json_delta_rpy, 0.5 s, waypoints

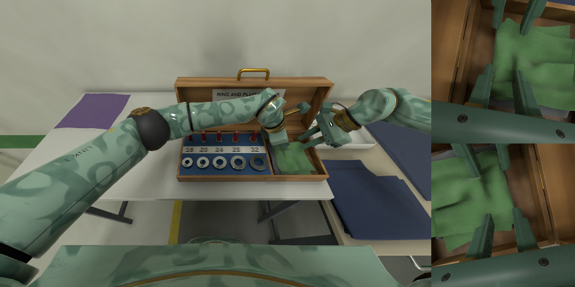R 457 -319 59, 10 44 -89, 99 -2 11, 26. L 456 -243 59, 8 -54 -84, -99 3 -11, 26. Base. Head 0 54. Camera 148 0 479, 58 0 -81, 0 -100 0

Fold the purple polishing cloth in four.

{"right": {"position": {"x": 17.4, "y": 0.2, "z": -0.2}, "rotation": {"roll": 0.0, "pitch": -11.5, "yaw": 0.1}}, "left": {"position": {"x": 17.3, "y": 0.1, "z": 0.5}, "rotation": {"roll": -0.4, "pitch": -11.3, "yaw": 0.0}}, "base": {"forward": 0.0, "left": -0.1, "turn_left": 0.0}, "head": {"pan": 0.1, "tilt": 0.0}}
